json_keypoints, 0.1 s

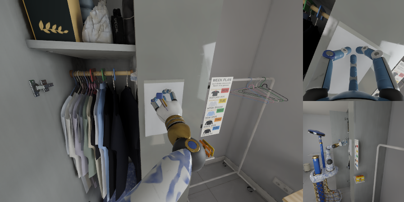R 393 -101 1538, 93 -24 30, -25 -97 2, 14, tips 0 -15 147, 13 8 146, -13 7 147. Base. Head -24 19. Camera 25 114 1658, 86 -38 -32, -41 -91 0
{"arm": {"points": [281.9, -72.7, 1502.2, 397.3, -84.3, 1537.5, 388.7, -117.6, 1538.0], "thumb": [0.0, -15.1, 146.6], "index": [13.4, 7.8, 146.4], "middle": [-13.1, 7.3, 146.7]}, "base": [0.0, 0.0, 0.000], "head": [-0.418, 0.330]}

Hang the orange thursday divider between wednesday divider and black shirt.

{"arm": {"points": [272.7, -126.4, 1484.8, 389.5, -135.2, 1515.8, 381.8, -168.6, 1516.5], "thumb": [0.0, -15.0, 146.6], "index": [13.5, 7.8, 146.3], "middle": [-13.3, 7.3, 146.8]}, "base": [-0.1, 0.1, 0.000]}
